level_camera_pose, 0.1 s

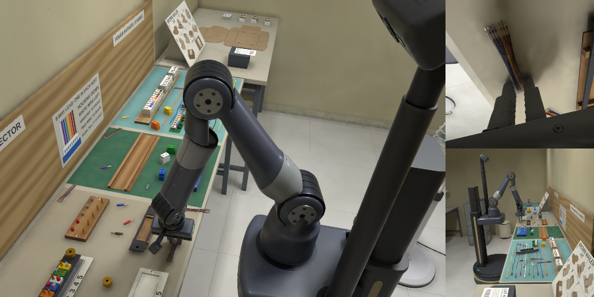R -69 907 779, 5 94 34, -99 0 15, 13. Base. Camera 922, 4 59 81, 100 -8 0
R483727445505594534401500515013 B500500500

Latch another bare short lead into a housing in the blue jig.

R482727445504594534401499515000
